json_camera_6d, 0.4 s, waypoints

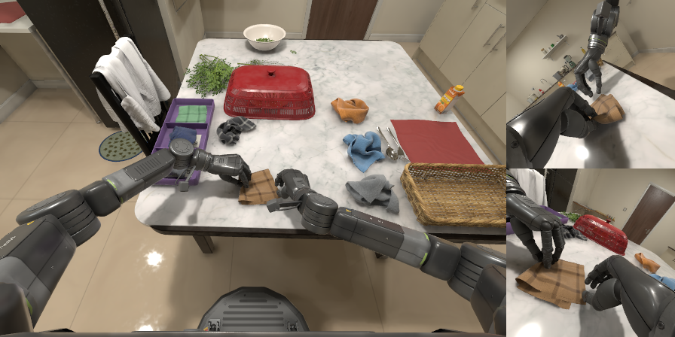R 84 62 713, -26 31 92, 0 -95 32, 12, tips 15 33 124, 21 60 126, 4 60 126, -13 61 122, -28 63 110. L -28 50 728, 47 54 70, -88 25 39, 0, tips 15 -37 125, 22 -52 126, 2 -49 127, -13 -47 121, -28 -49 110. Base. Head 0 52. Camera 641, 0 -60 -80
{"right": {"position": [0.084, 0.062, 0.713], "rotation": [-0.966, -0.080, -0.248, -0.004, -0.948, 0.318], "gripper": 0.012, "thumb": [0.015, 0.033, 0.124], "index": [0.021, 0.060, 0.126], "middle": [0.004, 0.060, 0.126], "ring": [-0.013, 0.061, 0.122], "little": [-0.028, 0.063, 0.110]}, "left": {"position": [-0.028, 0.050, 0.728], "rotation": [-0.037, 0.801, -0.598, -0.884, 0.253, 0.394], "gripper": 0.000, "thumb": [0.015, -0.037, 0.125], "index": [0.022, -0.052, 0.126], "middle": [0.002, -0.049, 0.127], "ring": [-0.013, -0.047, 0.121], "little": [-0.028, -0.049, 0.110]}, "base": [0.000, 0.000, 0.000], "head": [0.001, 0.906]}

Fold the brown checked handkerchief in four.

{"right": {"position": [0.082, 0.070, 0.724], "rotation": [-0.966, -0.079, -0.247, -0.004, -0.948, 0.318], "gripper": 0.013, "thumb": [0.015, 0.033, 0.124], "index": [0.021, 0.061, 0.125], "middle": [0.004, 0.060, 0.126], "ring": [-0.013, 0.062, 0.122], "little": [-0.028, 0.063, 0.110]}, "left": {"position": [-0.028, 0.050, 0.728], "rotation": [-0.037, 0.801, -0.598, -0.884, 0.253, 0.394], "gripper": 0.000, "thumb": [0.019, -0.073, 0.108], "index": [0.019, -0.032, 0.117], "middle": [0.005, -0.038, 0.120], "ring": [-0.013, -0.046, 0.121], "little": [-0.028, -0.050, 0.110]}, "base": [0.000, 0.000, 0.000], "head": [-0.001, 0.904]}
